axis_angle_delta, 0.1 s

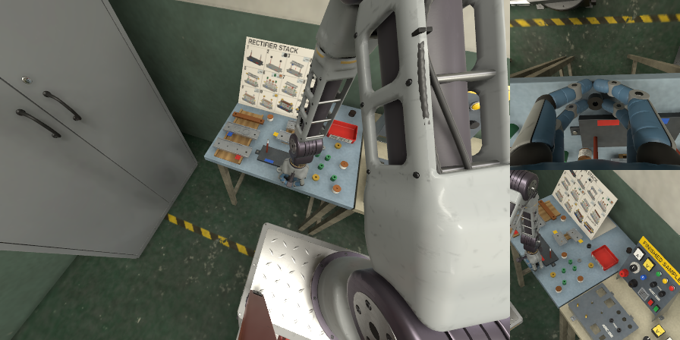R 534 170 836, 1 1 -100, 6 100 1, 1, tips 18 -11 143, 18 6 141, -18 18 146, -18 -18 145. Camera 187 210 1502, 46 15 -88, 31 -95 0

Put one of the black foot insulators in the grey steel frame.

position: 0.4 0.0 3.4; rotation: -0.92 0.40 0.01 0.6; gripper: 0.1; thumb: 0.0 0.0 0.0; index: 0.0 0.0 0.0; middle: 0.0 -1.3 -0.5; ring: 0.0 1.3 -0.5
